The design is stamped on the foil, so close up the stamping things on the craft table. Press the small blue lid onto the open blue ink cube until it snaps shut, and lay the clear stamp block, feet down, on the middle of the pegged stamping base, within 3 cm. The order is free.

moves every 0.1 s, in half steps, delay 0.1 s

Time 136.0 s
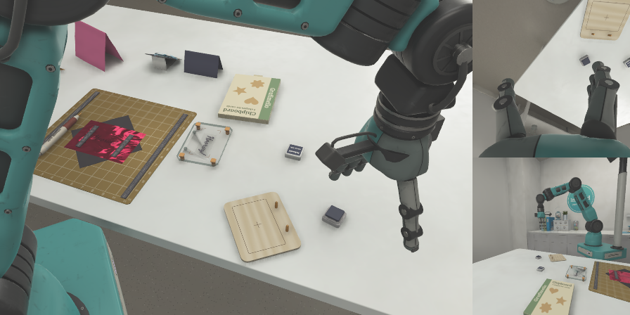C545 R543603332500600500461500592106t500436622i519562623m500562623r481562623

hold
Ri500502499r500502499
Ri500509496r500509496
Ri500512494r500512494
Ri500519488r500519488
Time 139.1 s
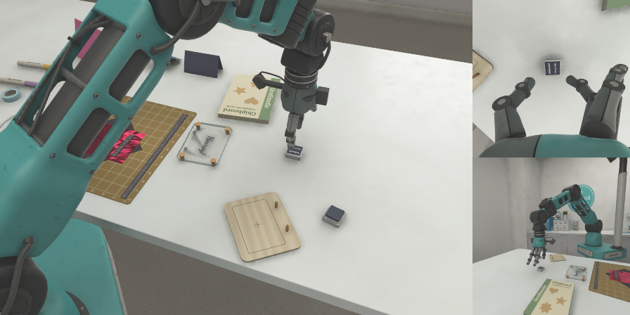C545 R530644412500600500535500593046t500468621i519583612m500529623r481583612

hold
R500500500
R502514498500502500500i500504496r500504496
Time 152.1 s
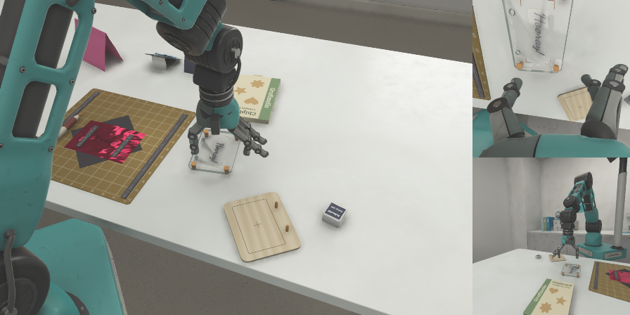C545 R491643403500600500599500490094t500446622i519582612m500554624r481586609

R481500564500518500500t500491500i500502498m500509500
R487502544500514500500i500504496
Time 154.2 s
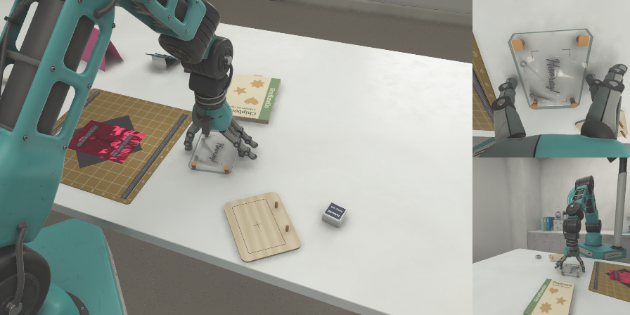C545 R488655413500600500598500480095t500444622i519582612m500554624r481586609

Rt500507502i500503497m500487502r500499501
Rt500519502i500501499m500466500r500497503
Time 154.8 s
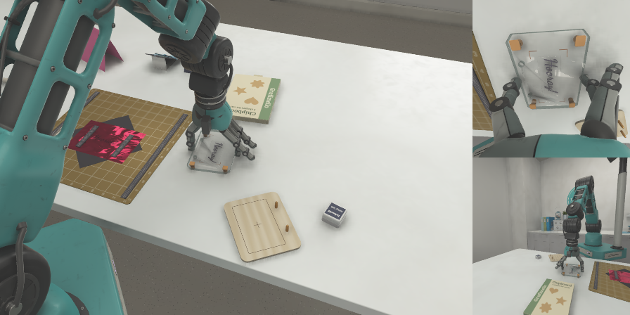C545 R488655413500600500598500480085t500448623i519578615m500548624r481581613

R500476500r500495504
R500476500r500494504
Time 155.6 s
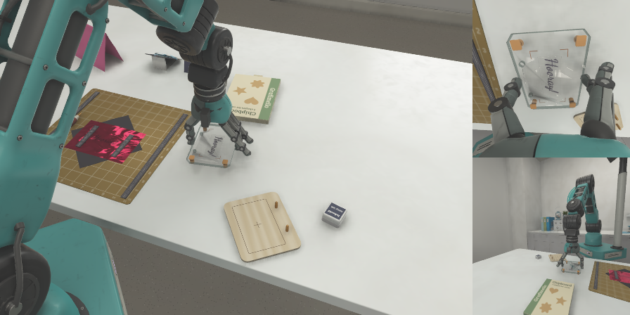C545 R488651413500600500598500480085t500449623i519571620m500549624r481573619

R513456466500490500500m500455493r500501499
R528468432500482500500r500498501
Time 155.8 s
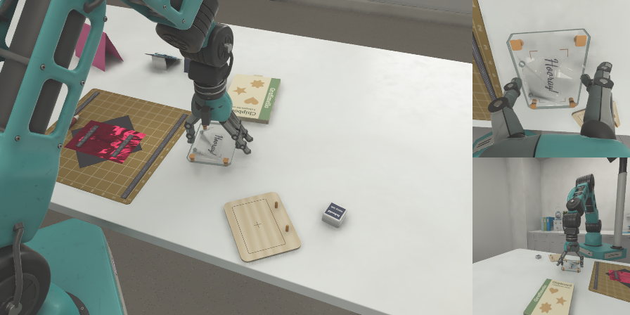C545 R489646412500600500598500482085t500449623i519570621m500549624r481573618

R539484408500474500500t500533498m500451490r500496502
R541492400500472500500t500535497m500448489
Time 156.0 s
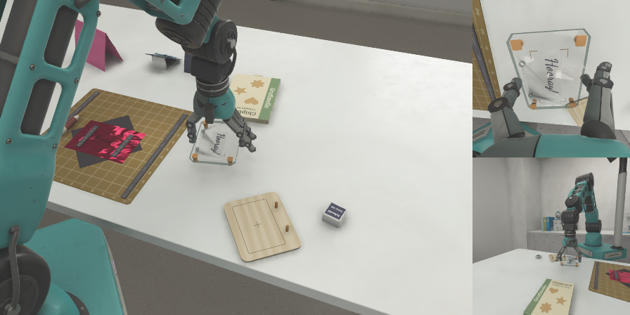C545 R492644404500600500599500489085t500449623i519570621m500549624r481572619

R539498400500472500500r500497502
R539500400498472500500r500497501
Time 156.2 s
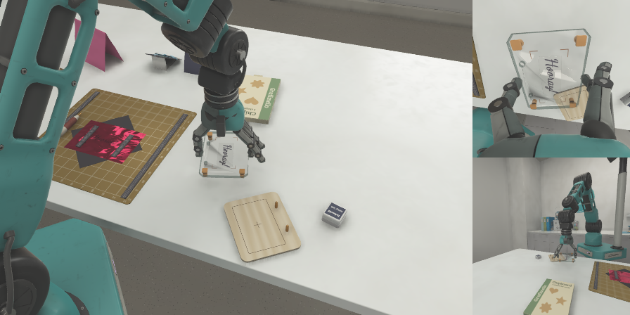C545 R496643393500600500600500500085t500449623i519570621m500549624r481570620

R541502400498470500500
R541504400500470500500
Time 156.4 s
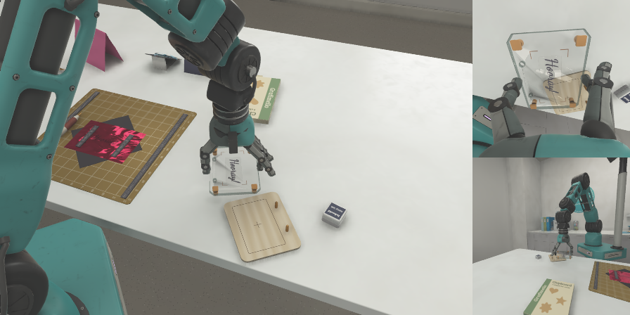C545 R499643385500600500600500508085t500449623i519570621m500549624r481569621

R537506409500474500500r500498501
R529504428498480500500
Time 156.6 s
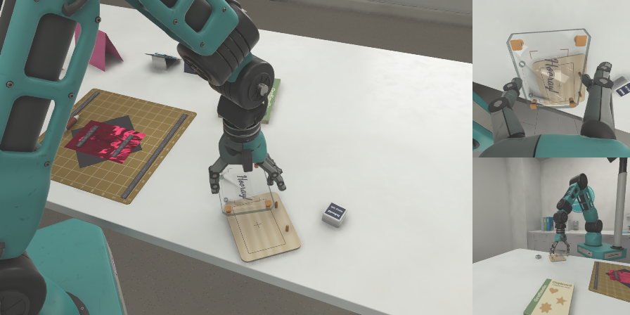C545 R504644374500600500598500519085t500449623i519570621m500549624r481567621

R519502455498486500500
R508500479
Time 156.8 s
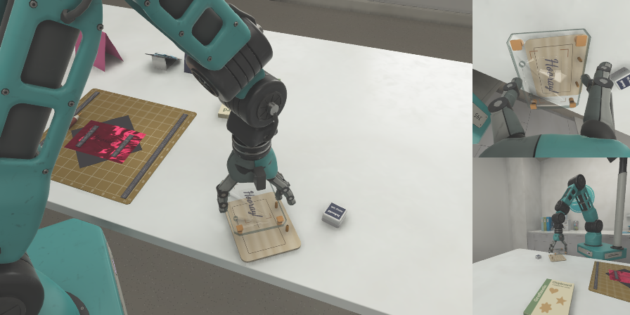C545 R507644366500600500597500526085t500449623i519570621m500549624r481566622

hold
hold
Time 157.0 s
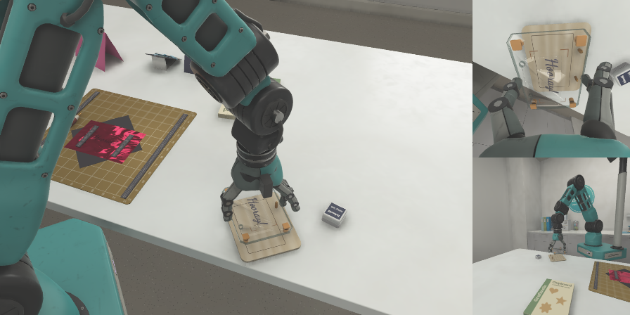C545 R508644364500600500596500529085t500449623i519570621m500549624r481565622

hold
R498518502500502500500
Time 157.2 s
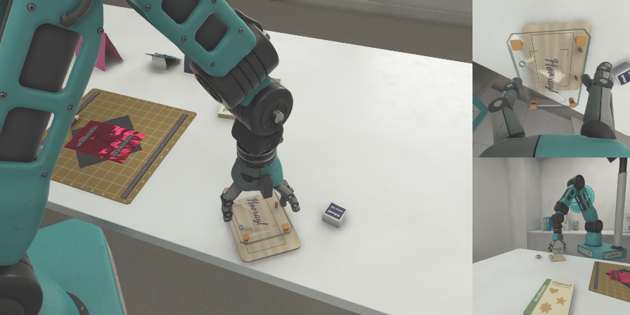C545 R508644364500600500596500529085t500449623i519570621m500549624r481565622

R493534503
R495540503
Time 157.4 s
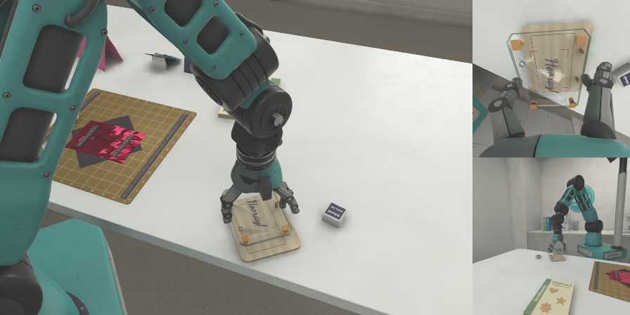C545 R507648364500600500596500528085t500449623i519570621m500549624r481565622

R498534502
R500526500
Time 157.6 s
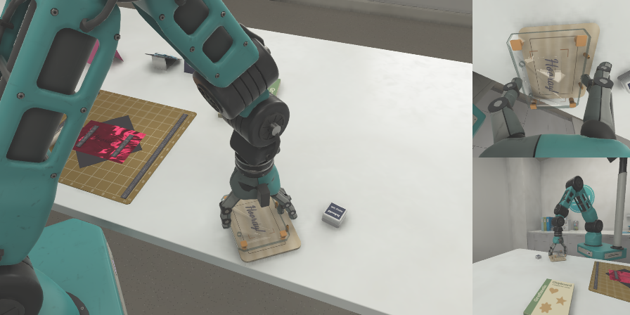C545 R507652364500600500596500528085t500449623i519570621m500549624r481565622

R500518500
hold
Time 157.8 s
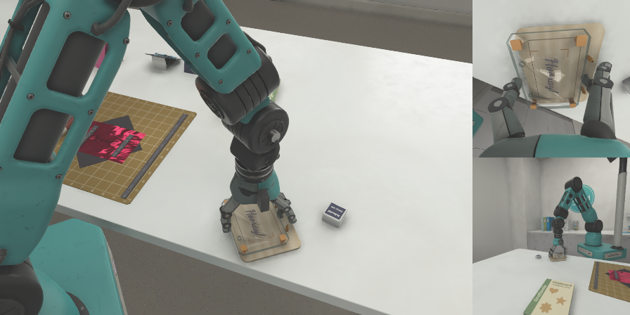C545 R507653364500600500596500528085t500449623i519570621m500549624r481565622

hold
hold
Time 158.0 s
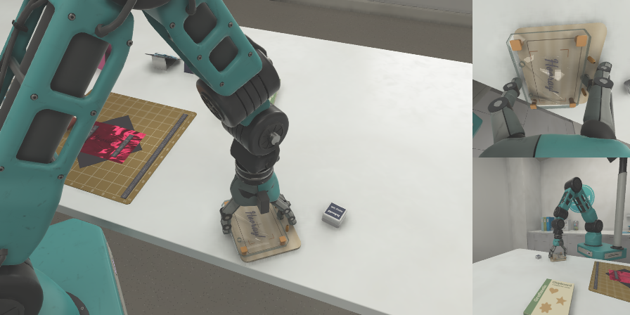C545 R507654364500600500596500528086t500449623i519570621m500550624r481565622

hold
Rt500518501i500502499m500472499
Rt500499500i500501500m500500501
Rm500501500
hold
Rt500499500i500499500m500499500
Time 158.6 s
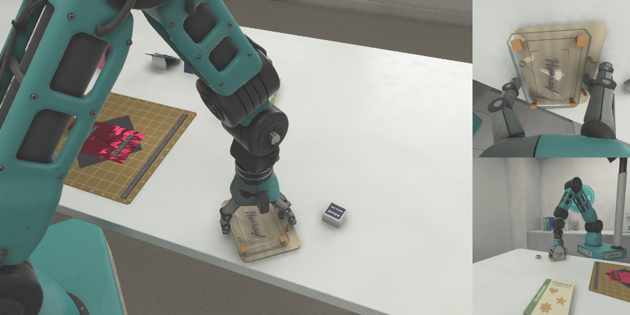C545 R507654364500600500596500528089t500448622i519570620m500552624r481565622

Rt500499500i500501500m500500501r500501499
Rt500494500i500503498m500504500r500505498
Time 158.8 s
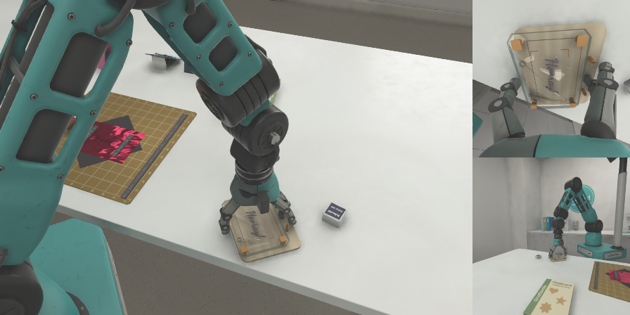C545 R507654364500600500596500528091t500447622i519570621m500552624r481565622

Rt500493500i500510494m500507500r500512494
Ri500512492r500513492
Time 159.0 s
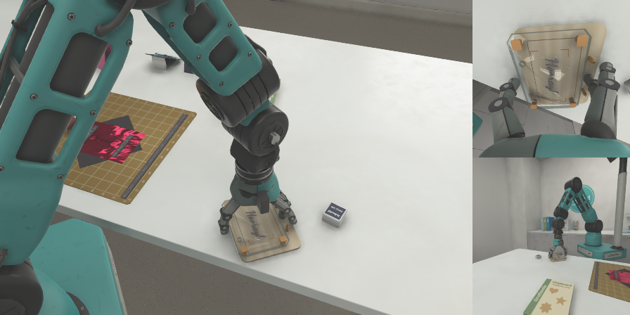C545 R507654364500600500596500528099t500442622i519573618m500556624r481571619

Ri500511492m500502499r500509494
R500492500i500506495r500505496
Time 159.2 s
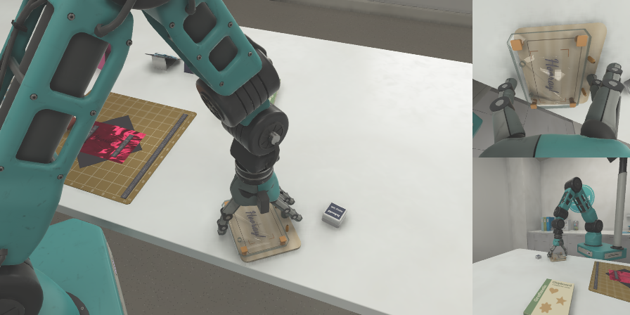C545 R507654364500600500596500528104t500440622i519580614m500559624r481577616

R500476500i500504497
R500452500i500503497m500501500r500505496
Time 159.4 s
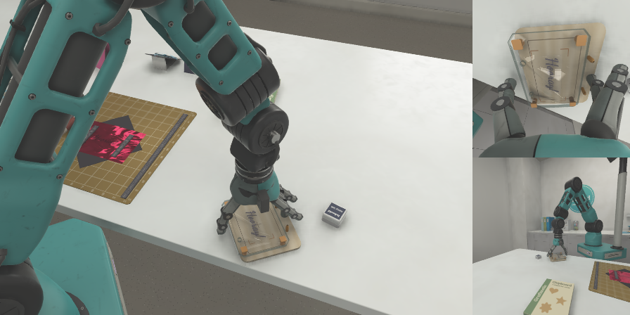C545 R507652364500600500596500528104t500439622i519583611m500558623r481578615

R500432500m500501500
R500428500i500502498
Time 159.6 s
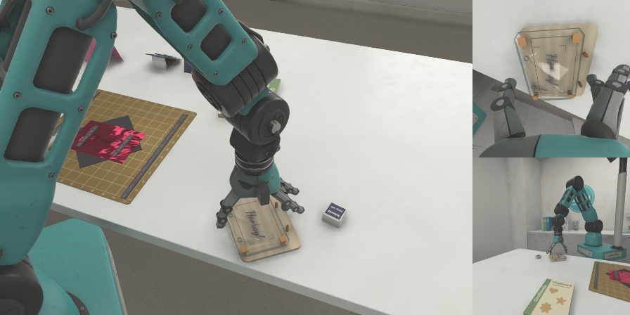C545 R507645364500600500596500528104t500440622i519583611m500559623r481579614

R500436500
R500456500r500503497
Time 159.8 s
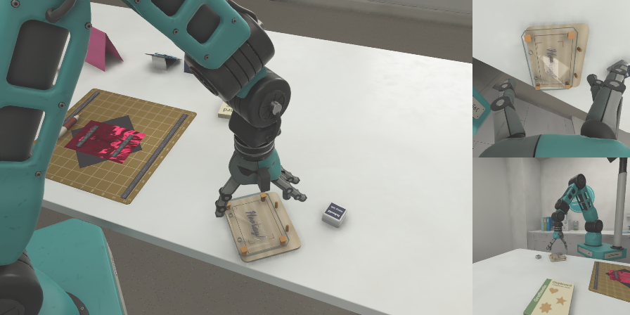C545 R507638364500600500596500528104t500440622i519583611m500559623r481580614

R500480500
Ri500503497r500504497
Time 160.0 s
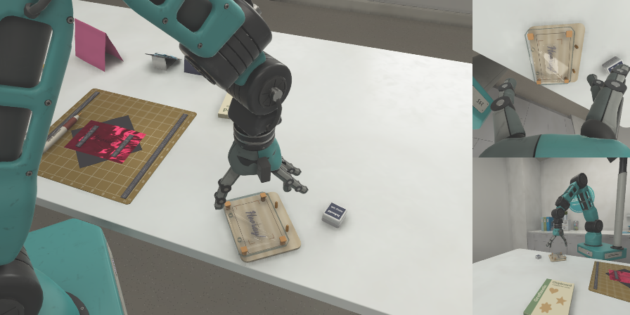C545 R507635364500600500596500528104t500440622i519584611m500559623r481580614

hold
Ri500503497r500503498
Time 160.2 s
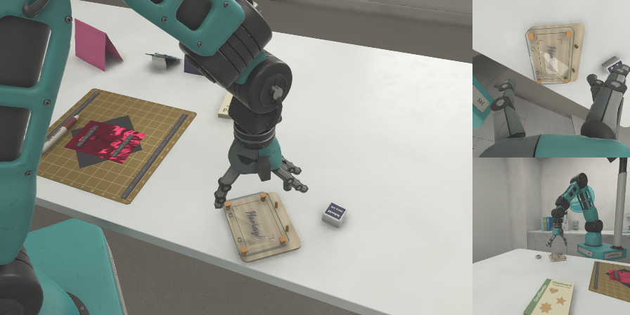C545 R507635364500600500596500528104t500440622i519584611m500559623r481582613

Rr500503497
Rr500504497
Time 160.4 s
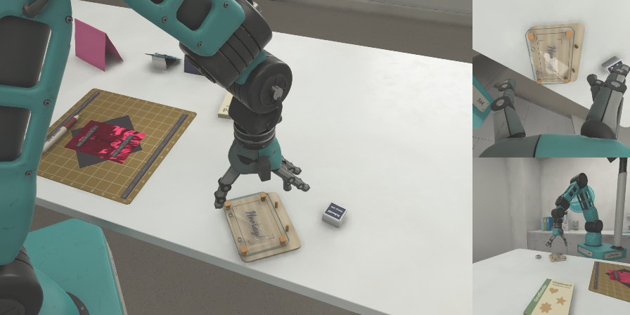C545 R507635364500600500596500528104t500440622i519584611m500559623r481583612

hold
hold
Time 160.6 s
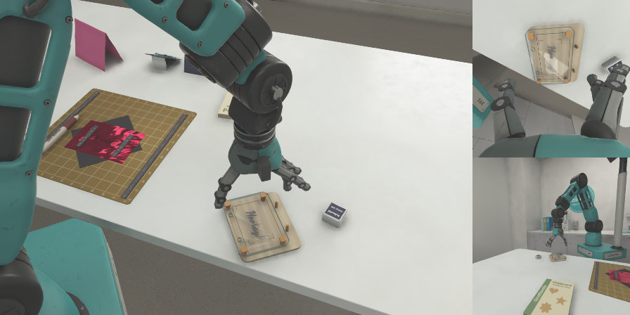C545 R507635364500600500596500528104t500440622i519584611m500559623r481585609

hold
hold
